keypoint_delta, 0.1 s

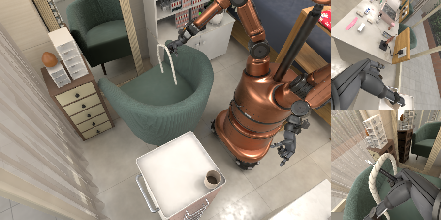R -5 1020 1059, -33 48 -81, -73 41 54, 50, tips 14 -25 96, 19 38 45, 4 37 42, -10 36 43. L 441 922 364, -84 20 -51, -49 -68 54, 61, tips 13 11 103, 13 -89 104, 5 -36 62, -8 -34 56. Camera 1971, -2 84 54, 100 3 0

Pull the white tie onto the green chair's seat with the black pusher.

R492514520492488495492499503t501500500i500501499m500501500r500501500 L500500500498497502503503497t500500500i500500500m500500500r500500500
